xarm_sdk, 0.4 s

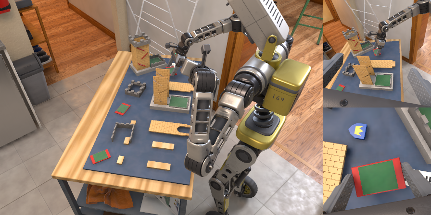R 567 -65 57, 29 31 -91, 76 -65 2, 81. L 223 276 424, 61 -71 -35, -79 -48 -38, 110. Base. Camera -192 1007 1001, 44 -57 -69, -79 -61 0
right.set_servo_cartesian([566.7, -64.7, 57.4, 178.5, -24.9, 50.4])
right.set_gripper_position(624)
left.set_servo_cartesian([223.4, 276.4, 424.3, -132.9, -58.7, -101.0])
left.set_gripper_position(850)
base.move(0.0, 0.0, 0.0)

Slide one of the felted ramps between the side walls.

right.set_servo_cartesian([587.9, 10.9, 118.4, 175.8, -32.1, 40.9])
right.set_gripper_position(549)
left.set_servo_cartesian([297.8, 283.0, 480.8, -117.2, -68.1, -125.6])
